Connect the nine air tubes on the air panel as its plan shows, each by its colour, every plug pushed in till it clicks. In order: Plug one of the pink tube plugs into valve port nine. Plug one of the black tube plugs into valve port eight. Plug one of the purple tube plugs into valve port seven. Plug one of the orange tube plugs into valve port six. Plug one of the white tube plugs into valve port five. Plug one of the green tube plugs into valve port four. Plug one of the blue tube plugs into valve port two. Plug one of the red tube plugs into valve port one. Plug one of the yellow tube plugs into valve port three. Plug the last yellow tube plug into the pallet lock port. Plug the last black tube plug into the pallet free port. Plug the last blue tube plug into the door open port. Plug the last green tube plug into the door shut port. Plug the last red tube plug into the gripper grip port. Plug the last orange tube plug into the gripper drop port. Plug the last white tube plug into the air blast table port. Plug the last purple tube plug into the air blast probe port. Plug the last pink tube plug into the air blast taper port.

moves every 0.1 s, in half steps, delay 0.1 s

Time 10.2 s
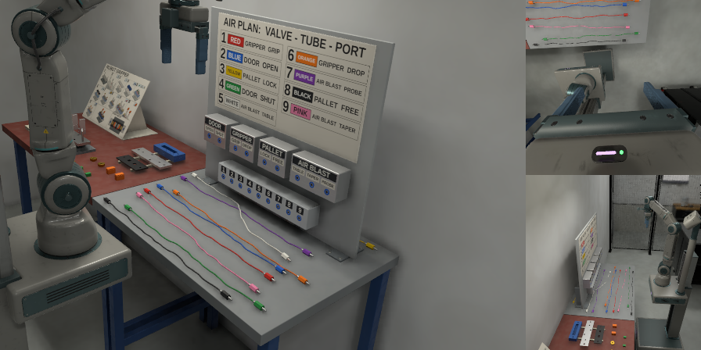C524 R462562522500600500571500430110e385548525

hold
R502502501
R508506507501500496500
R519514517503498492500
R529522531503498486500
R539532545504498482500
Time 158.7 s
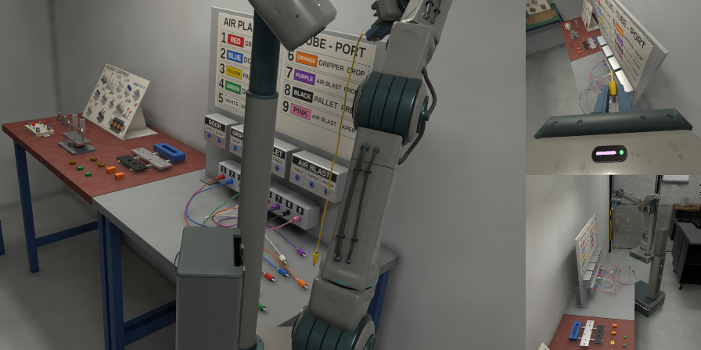C524 R565539540469562572592500539015e551551430

hold
hold
hold
hold
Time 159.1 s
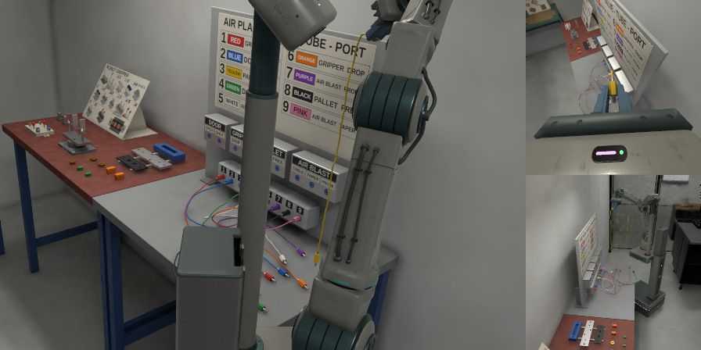C524 R565539540469562572592500539015e551551430

hold
hold
hold
hold
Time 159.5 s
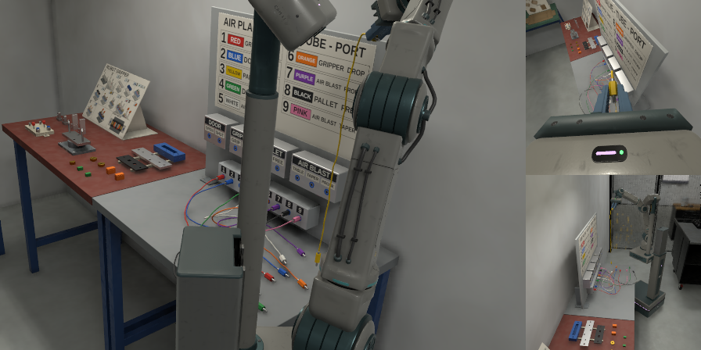C524 R565539540469562572592500539015e551551430

R504508499
R506518500
R511528500
R513534500
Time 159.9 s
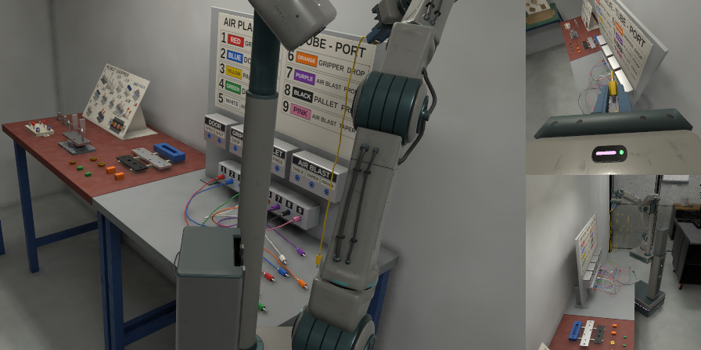C524 R566542540469562572592500539015e551550429

R515540501
R514546503
R511554506
R505560510
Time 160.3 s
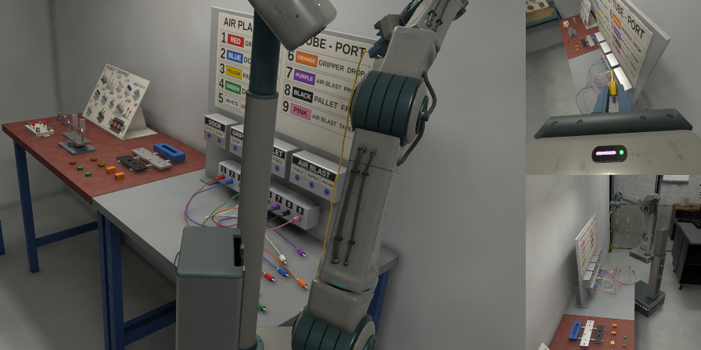C524 R569550540469562572592500539015e550550426

R485560518
R465556528
R445550536
R433546540498498499500
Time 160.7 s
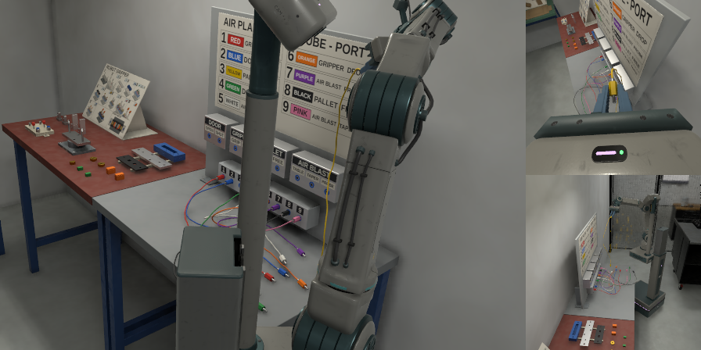C524 R565562545469562572592500539015e548549425

R425546544
R420550546498498499500
R418556546499496497500
R417564545499494497500
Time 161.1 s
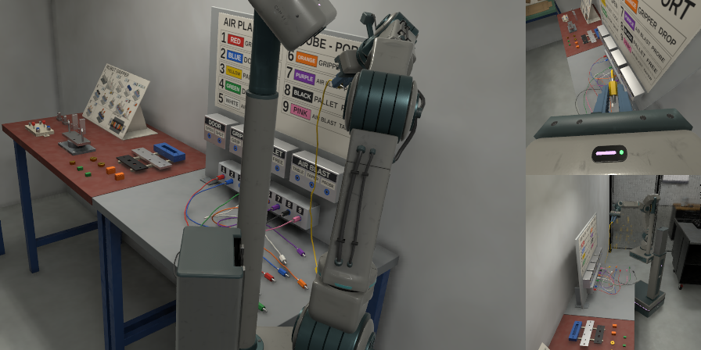C524 R550572554468563571591501540015e547550427

R419572544
R422578543498496499500
R425582539498494499500
R427584538498494499500e491512544
